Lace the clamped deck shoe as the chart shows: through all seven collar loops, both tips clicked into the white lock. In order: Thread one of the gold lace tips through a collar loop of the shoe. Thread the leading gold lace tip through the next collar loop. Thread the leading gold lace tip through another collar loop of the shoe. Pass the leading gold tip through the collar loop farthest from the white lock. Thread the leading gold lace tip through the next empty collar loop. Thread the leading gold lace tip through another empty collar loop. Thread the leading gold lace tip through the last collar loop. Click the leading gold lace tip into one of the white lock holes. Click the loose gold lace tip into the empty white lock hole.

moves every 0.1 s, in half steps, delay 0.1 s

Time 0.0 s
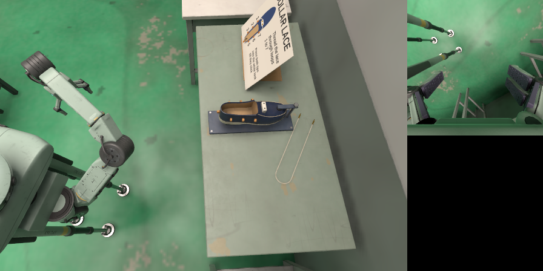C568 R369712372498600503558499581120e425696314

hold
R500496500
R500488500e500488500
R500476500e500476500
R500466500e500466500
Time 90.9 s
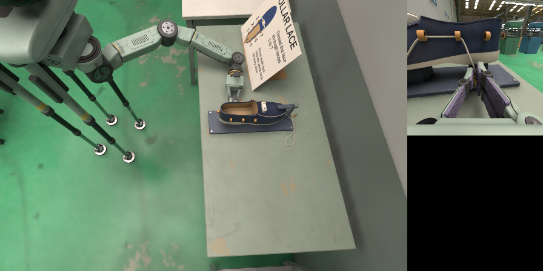C568 R536742383488507401401499512005e459711464

hold
hold
hold
hold
R494490509497496510500
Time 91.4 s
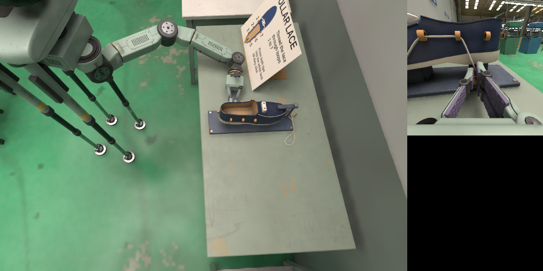C568 R536742383488507401401499512004e459711464

R488478515496492524500e477482531
R488476515494488530500e474482536
R490484508494486531500e475486533
R493488504491486533500
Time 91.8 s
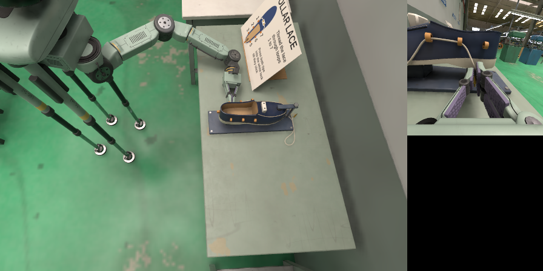C568 R534738386496501400402480504004e454708471

R493488504491486533500
R490488506494488531500
R490486506494488531500
R491486504493486533500
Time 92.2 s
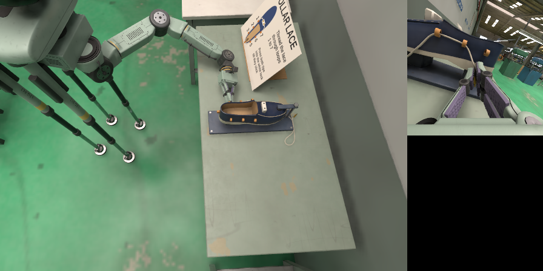C568 R532735387506496400410457496004e448706477

R493490502493486533500e475482524
R497488503493486533500e478482521
R501486502494488531500
R504486501492488529500
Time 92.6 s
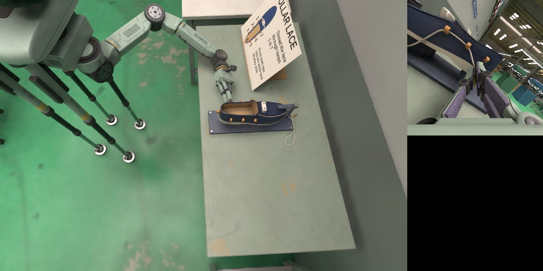C568 R531732387518493402424436491004e443703481

R504488501494486531500
R504488501494486531500e482478514
R502486501494486531500e485472510
R502488501494486531500
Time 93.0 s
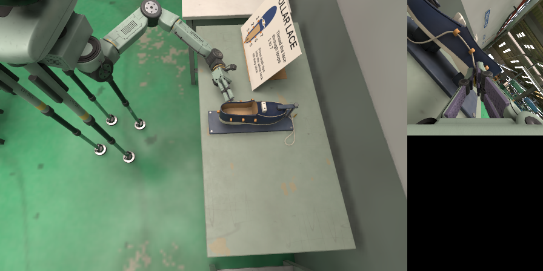C568 R532730387529494405442420487004e440699484

R504488499494488531500
R504484501492488531500
R506484502494486531500
R520474501494486531500
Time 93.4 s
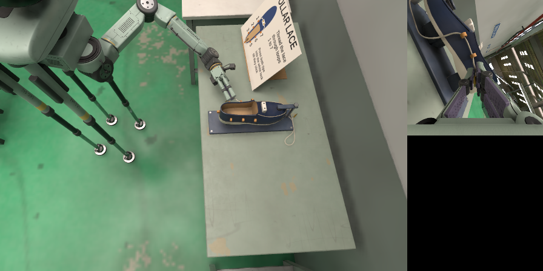C568 R533727387540497408464408487004e436694486

R531466500494486531500
R523476500495492519500
R508490500498496506500
hold
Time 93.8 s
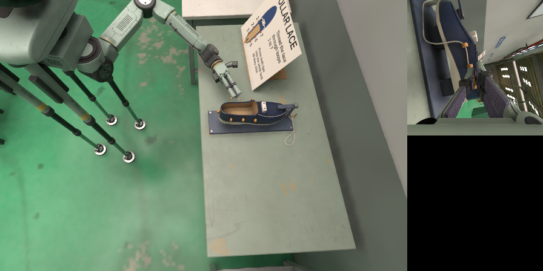C568 R537722387546501411479403489004e437689485

R500500500500500500500
hold
R502502492e508496494
R504504485498500501500
R504504485
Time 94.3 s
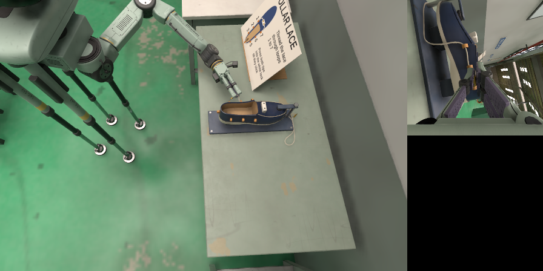C568 R538722386546500411479403489004e438689484

R503502490500500500500
hold
R499500498
R495502495498504499500
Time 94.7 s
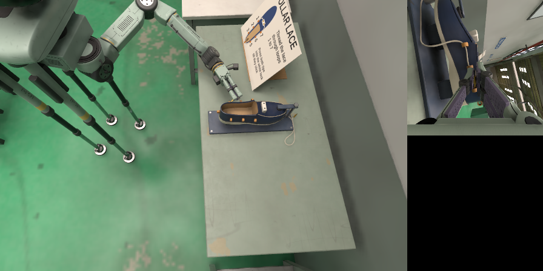C568 R538723384546500411479403489004e438690484

R496502493498508499500
R496502491498518499500
R497502489498528499500
R499504489500532500500
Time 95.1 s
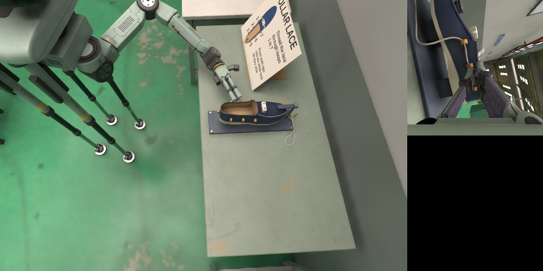C568 R537723383537499407478403493004e443688480

R500502492502530501500
R500500494504526501500
R500500494504520501500e527490468
hold
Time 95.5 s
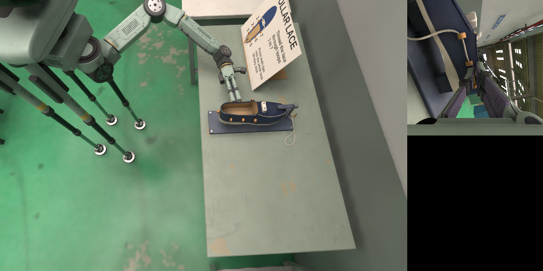C568 R537723381516500401477403496004e451687472

hold
R500500500500500500500
hold
hold
R498498499
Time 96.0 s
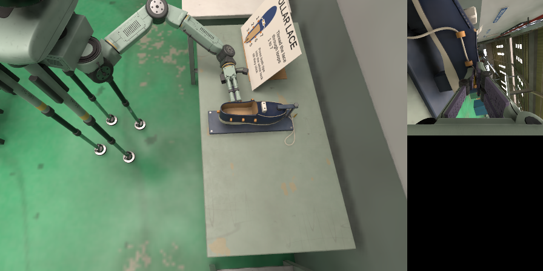C568 R537723381514501401477403496004e451686471

R498494499500500500510
R498494499500500500509
hold
hold
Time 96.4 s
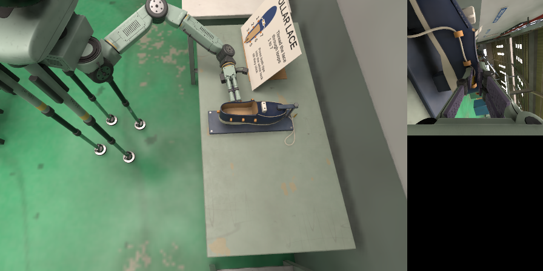C568 R537722381514501401477403496015e451686472

hold
R496502501501496496500
R490502499500494494500
R486502498500496492500
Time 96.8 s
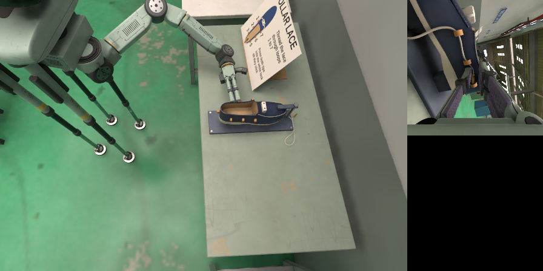C568 R536723381516501401475403495015e449686473

R482504497501498490503
R484502498503500482500
R488500499505500472506
R492500498505500472500e492502508
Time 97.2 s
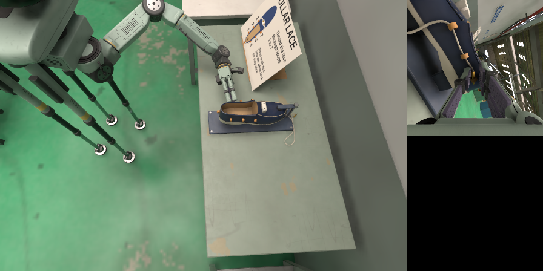C568 R532723380517500401462408493021e447687476

R494502498503500474500
R496502501503500474500
R496502501505500474504
R494500498505500472500
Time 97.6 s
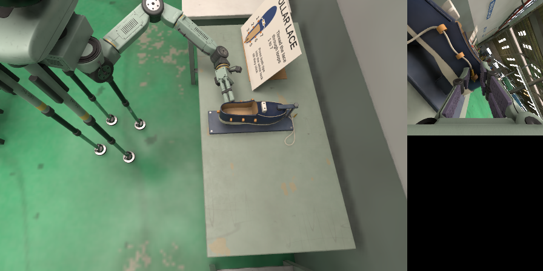C568 R531723380517500402445417490024e446689478

R492502498504500468500
R492502498505500466500e494514509
R494502500507500465504e494508507
R492502500507500465500
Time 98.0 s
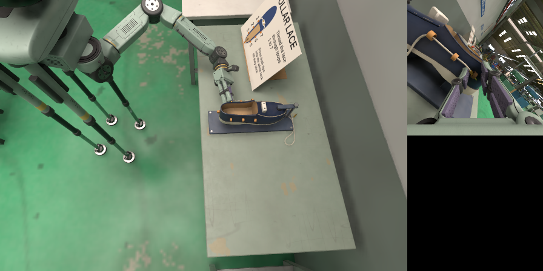C568 R530724380517500402426434487028e444692480

R492502498505500466500
R494502498505500466500
R496504501504500468500
R496502499503502480500
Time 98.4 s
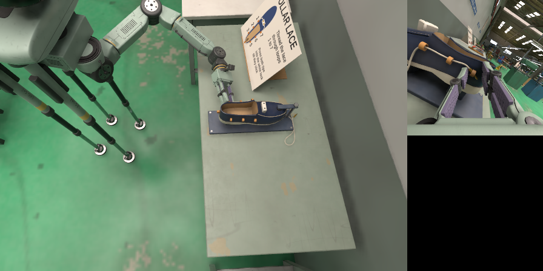C568 R529724380518500402412455484029e442697482

R496502499503502490500
R498508501502500484500e497508503
R496516507503500472500e494520507
R497524512505500466500e492526506
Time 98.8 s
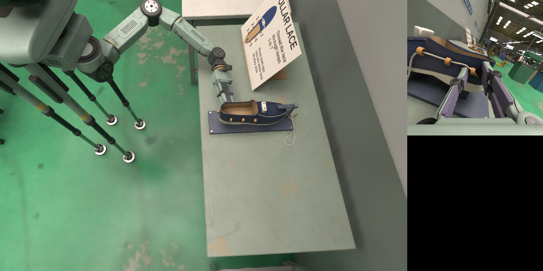C568 R528726380517500401407468484029e442699482

R498526516507500467500
R498520516506500470500
R498512514505500472500
R497512510506500479500
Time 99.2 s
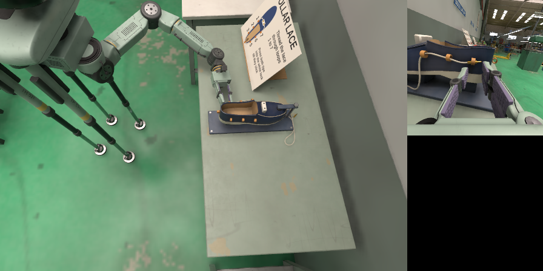C568 R527731383517501401402494483029e440705484

R498508506507500483497
R502504494505500491500
R502504484503500497489
R503502480
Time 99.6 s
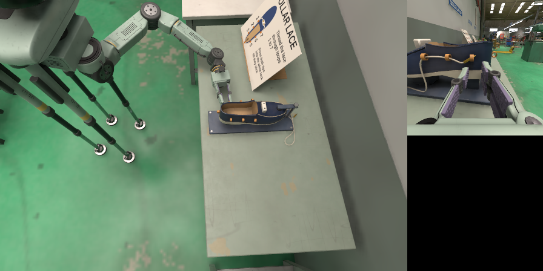C568 R527732382517503402401500483019e440706484

R502500484
R503500490
hold
R500500500500500500494
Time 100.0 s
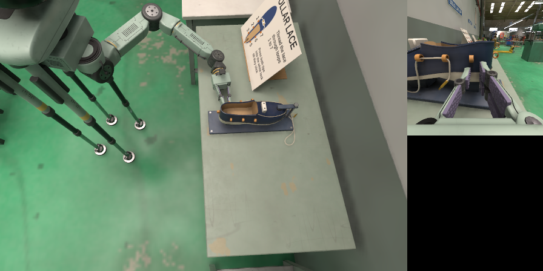C568 R528732380517503402401500483018e441706483

hold
hold
hold
hold
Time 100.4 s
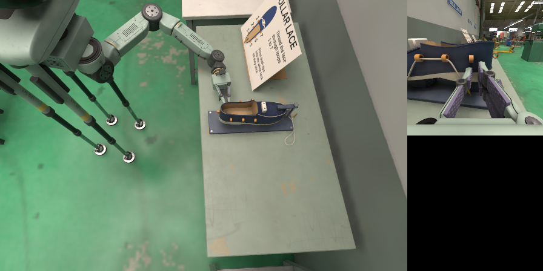C568 R528732380517503401401500483012e441706483

hold
hold
hold
hold
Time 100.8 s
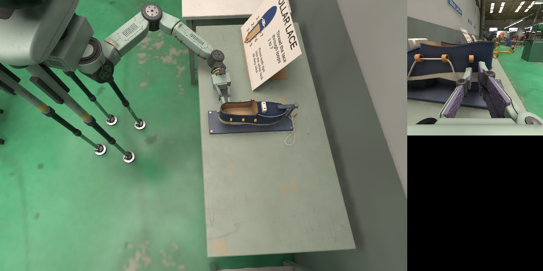C568 R528732380517503402401500483012e441706483

hold
hold
hold
hold
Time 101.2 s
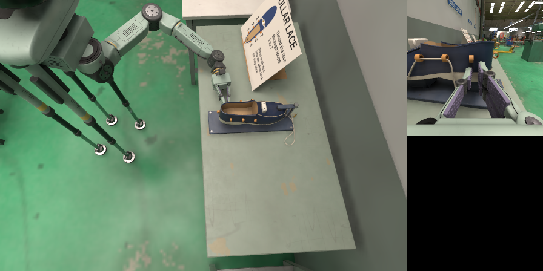C568 R528732380517503402401500483012e441706483

hold
R498500514500500500508
R498502524e493490504
R508510523506506500500e513482491
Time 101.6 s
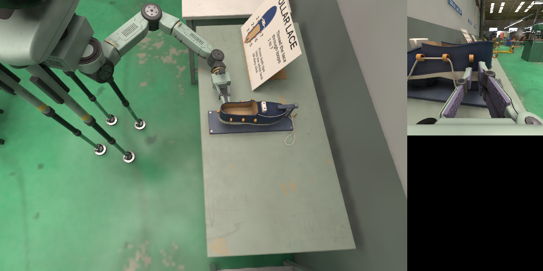C568 R527732383517503402402500483017e440705484

R519522513510514501500
R527532509512518501500
R528528510512518501500
R527528509512516501500
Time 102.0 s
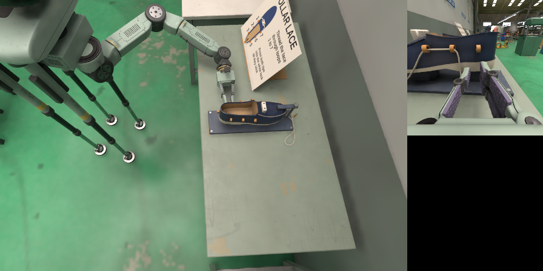C568 R532737386505511401400500495020e448703477

R525526509510514501500
R515518504506510500500
hold
R500500500502500501500
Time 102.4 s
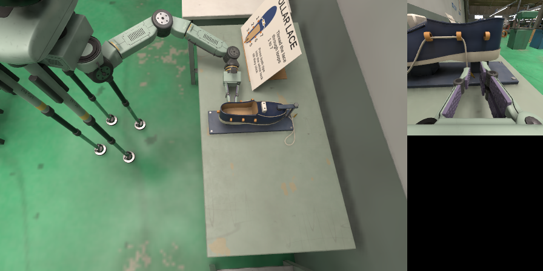C568 R536741387498515401400500502020e454704471

hold
R500500500500500500507
R503506495498496499500
R505512489498494499500
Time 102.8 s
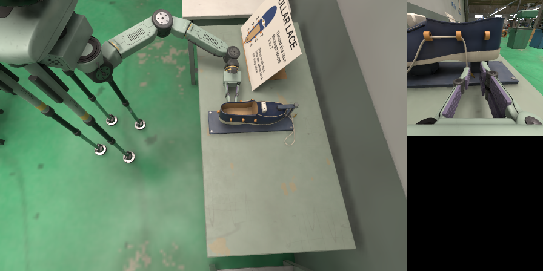C568 R536741386499516401400500501020e454704471

R506516485496492501500
R506514485496492501500
hold
R501502498
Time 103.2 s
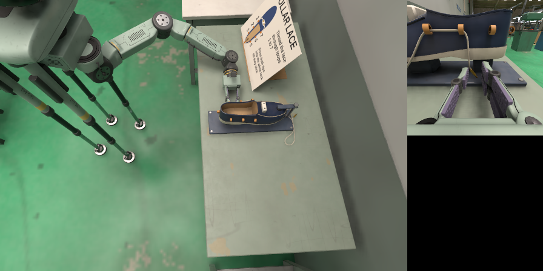C568 R537744384504513401400500496027e453707471

hold
hold
R502500499500500500504
R505502495501500498500
R506502491
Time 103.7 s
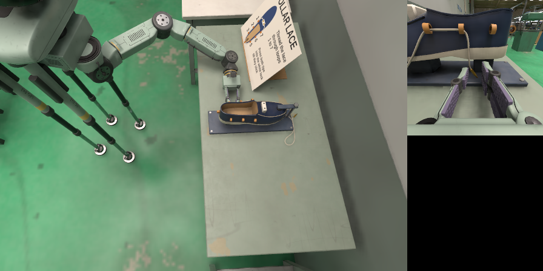C568 R537744384504513401400500496030e454707471

R503500490
R501498490
R500500492500500500495e503490495
R500500494e503492497
